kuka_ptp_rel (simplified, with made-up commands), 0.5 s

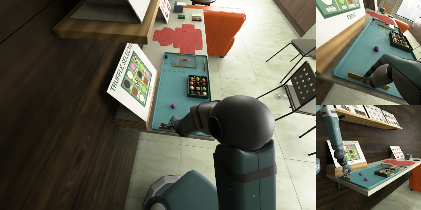R joints -67 40 126 -15 39, 212 451 33, -35 14 -92, 79 58 -21, 0, tips 15 41 124, 17 52 126, 6 44 64. Torso joints 710. Base. Head 55 58. Camera -20 230 797, 30 43 -85, 82 -57 0

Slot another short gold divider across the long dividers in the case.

PTP_REL {A1 0.75, A2 -6.15, A3 -0.71, A4 5.12, A5 -0.80}
SET_middle({middle_x 0.0, middle_y 1.0, middle_z -1.6})
